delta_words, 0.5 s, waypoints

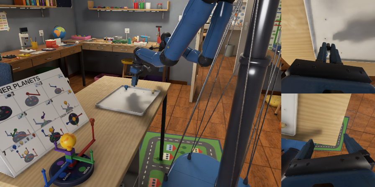R 148 396 1484, -13 99 11, -10 -12 99, 94. L -36 471 1327, -15 98 9, -48 1 -88, 15. Base. Camera 535, 1 38 93, 100 -2 0

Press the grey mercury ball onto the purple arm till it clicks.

R right 0 L left 60 up 29 near 176 ccw 7 close 7 B500500500
